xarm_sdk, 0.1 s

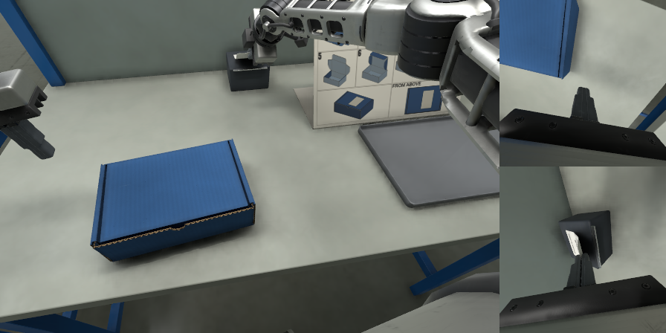R 748 -238 120, 72 2 -70, -70 11 -71, 0. L 486 210 145, 2 -11 -99, 6 99 -11, 0. Base. Head -18 50. Camera 113 -24 437, 61 -20 -77, -31 -95 0
right.set_servo_cartesian([747.7, -238.1, 119.9, -134.5, 5.6, -93.6])
right.set_gripper_position(2)
left.set_servo_cartesian([486.0, 210.2, 144.7, -173.8, 1.5, 176.8])
left.set_gripper_position(0)
base.move(0.0, 0.0, 0.0)
head.move(-18.1, 49.9)

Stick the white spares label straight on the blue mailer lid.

right.set_servo_cartesian([757.8, -239.3, 147.9, -134.4, 5.6, -93.6])
left.set_servo_cartesian([485.8, 210.2, 144.8, -173.8, 1.5, 176.8])
base.move(-0.1, -0.1, 0.0)
